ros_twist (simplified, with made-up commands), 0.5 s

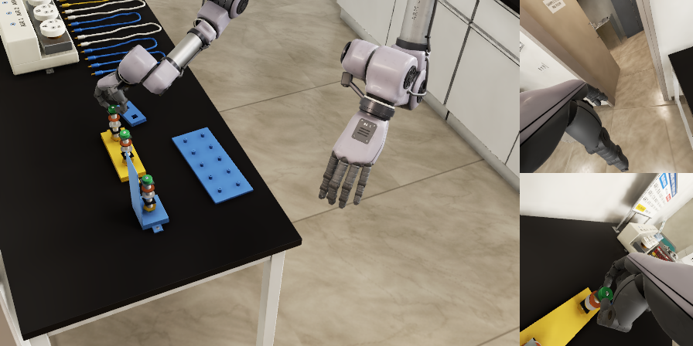R 350 -453 126, 1 1 -100, -10 -99 -1, 10, tips 15 29 108, 22 62 109, 5 45 63, -12 42 56, -28 39 51. L 494 296 420, 0 0 -100, -100 0 0, 96, tips 15 12 123, 26 -105 124, 5 -106 125, -16 -106 122, -40 -102 103. Base. Camera 1338 602 1285, -62 -36 -70, -55 84 5

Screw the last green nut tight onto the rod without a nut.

right_twist: {linear: {x: -0.001, y: 0.007, z: 0.001}, angular: {x: -0.01, y: 0.01, z: -1.68}}
right_gripper: {position: 0.010}
right_thumb: {thumb_x: -0.004, thumb_y: -0.014, thumb_z: 0.004}
right_index: {index_x: 0.000, index_y: 0.015, index_z: 0.006}
right_middle: {middle_x: 0.000, middle_y: 0.000, middle_z: 0.000}
right_ring: {ring_x: 0.000, ring_y: 0.000, ring_z: 0.000}
right_little: {little_x: -0.001, little_y: -0.002, little_z: 0.000}
left_twist: {linear: {x: 0.000, y: 0.000, z: 0.000}, angular: {x: 0.00, y: 0.00, z: 0.00}}
left_gripper: {position: 0.096}
left_thumb: {thumb_x: 0.000, thumb_y: 0.000, thumb_z: 0.000}
left_index: {index_x: 0.000, index_y: 0.000, index_z: 0.000}
left_middle: {middle_x: 0.000, middle_y: 0.000, middle_z: 0.000}
left_ring: {ring_x: 0.000, ring_y: 0.000, ring_z: 0.000}
left_little: {little_x: 0.000, little_y: 0.000, little_z: 0.000}
cmd_vel: {linear: {x: 0.000, y: 0.000}, angular: {z: 0.000}}
